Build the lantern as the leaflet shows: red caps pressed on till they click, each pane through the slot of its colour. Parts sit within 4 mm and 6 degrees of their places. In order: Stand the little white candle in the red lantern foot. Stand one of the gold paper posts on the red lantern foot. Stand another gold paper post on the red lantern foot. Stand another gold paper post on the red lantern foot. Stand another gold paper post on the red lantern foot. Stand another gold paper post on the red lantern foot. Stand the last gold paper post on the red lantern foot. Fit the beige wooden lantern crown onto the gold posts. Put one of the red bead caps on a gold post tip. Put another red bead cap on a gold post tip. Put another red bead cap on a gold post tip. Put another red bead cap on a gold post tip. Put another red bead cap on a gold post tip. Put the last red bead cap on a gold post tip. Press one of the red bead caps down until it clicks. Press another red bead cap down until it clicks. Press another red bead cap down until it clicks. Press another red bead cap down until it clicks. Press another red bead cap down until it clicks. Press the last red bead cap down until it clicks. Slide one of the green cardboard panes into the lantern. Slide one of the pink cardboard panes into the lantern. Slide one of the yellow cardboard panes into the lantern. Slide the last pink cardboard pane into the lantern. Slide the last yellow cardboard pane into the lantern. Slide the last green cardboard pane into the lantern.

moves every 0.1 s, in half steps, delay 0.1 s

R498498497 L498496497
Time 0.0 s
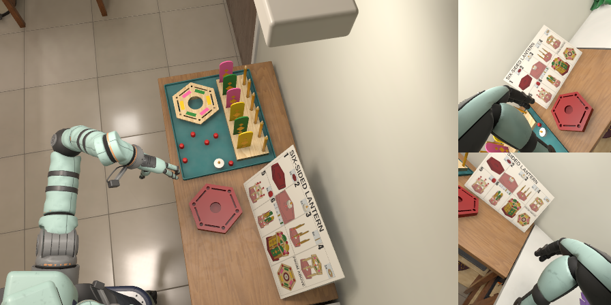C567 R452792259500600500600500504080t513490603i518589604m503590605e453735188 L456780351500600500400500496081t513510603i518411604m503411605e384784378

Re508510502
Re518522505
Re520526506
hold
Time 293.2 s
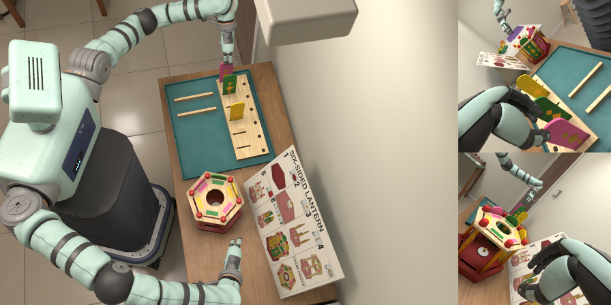C567 R510810303504595532528468591025t513521604i518558605m503559605e441742273 L504812478499600505478495597020t513477605i520444605m505444605e431784495

L497530495t500494500i500505500m500505500
L496528498502498499500m500505500
L497516499t500495500i500505500m500505500
Lt500495500i500505500m500505500
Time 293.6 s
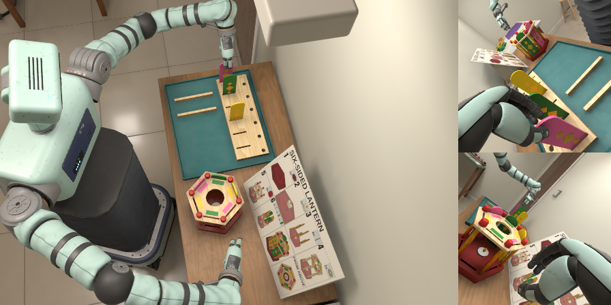C567 R510811303504595532528468591025t513521604i518558605m503559605e441742273 L504819477500600507476493597012t513472605i520448605m505448605e430788494

Lt500495500i500505500m500505500
Lt500495500i500505500m500505500
Lt500495500i500505500m500505500
Lt500497499i500501499m500501499
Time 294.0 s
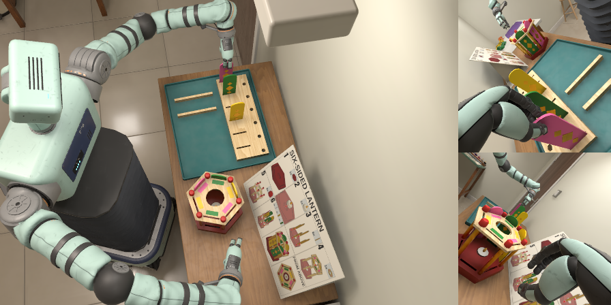C567 R510810303504595532528468591025t513521604i518558605m503559605e441742273 L504819477500600507476493597002t513468605i520453606m505453606e430789494

Lt501493497i499502498m500502498
Lt501489496i499503498m500503497
Lt501491497
Li499505499m500505498
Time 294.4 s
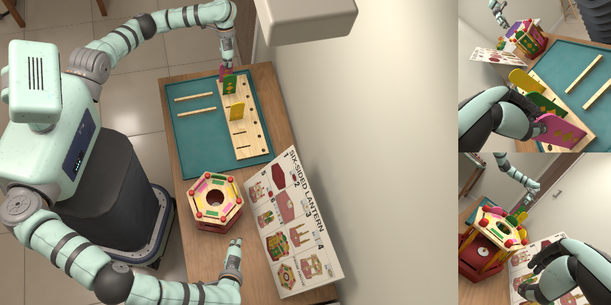C567 R510811303504595532528468591025t513521604i518558605m503559605e441742273 L504819477500600507476493597000t513466605i520454605m505454605e430789494

L496492498
L496478498
L498462497
L498440494
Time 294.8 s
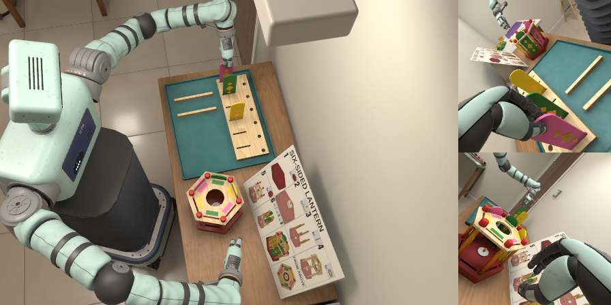C567 R510811303504595532528468591025t513521604i518558605m503559605e441742273 L503818477500600507476493597000t513467605i520454606m506454605e430788494

L496420491500498500500e514458510
L497404488498494501500
L497394485497492499500
L498392478497492499500
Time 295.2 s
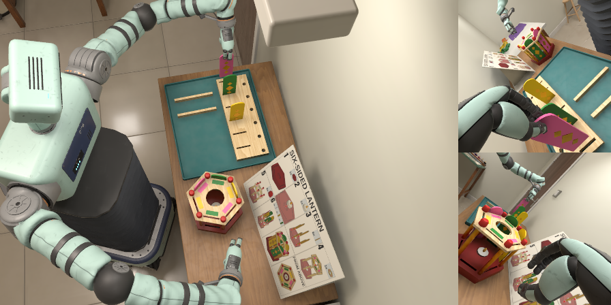C567 R510810303504595532528468591025t513521604i518558605m503559605e441742273 L504802476500600507474493596000t513467605i520454606m506454605e432778497

L498392471497490499500
L497396459497490499500
L498400449497490499500e520444494
L498410437497488499500e522452490
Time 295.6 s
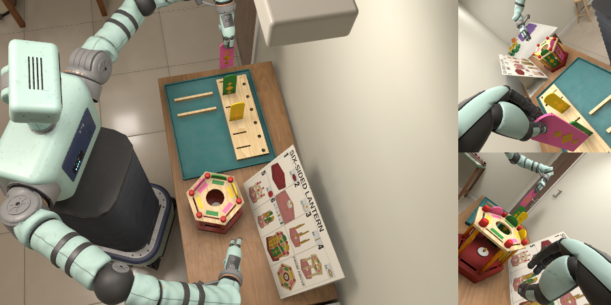C567 R510810303504595532528468591025t513521604i518558605m503559605e441742273 L504779469500600506467495594000t513467605i520454606m506454605e433763499

L498422423497488499500e529458486
L499436413497488499500
L501446405496486498500
L501456397496486498500
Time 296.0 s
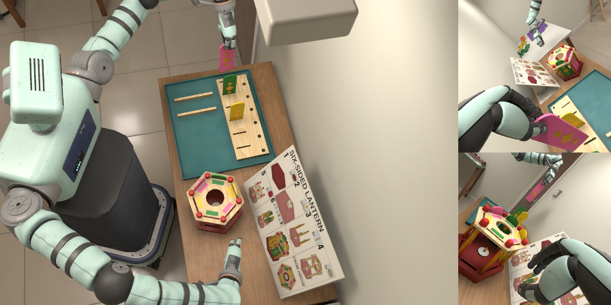C567 R510811303504595532528468591025t513521604i518558605m503559605e441743273 L504762453499600505459495591000t513467605i520454606m506454605e439753496

L500472393496488498500
L501482390496486498500
L501488387496486498500
L501496387496486498500
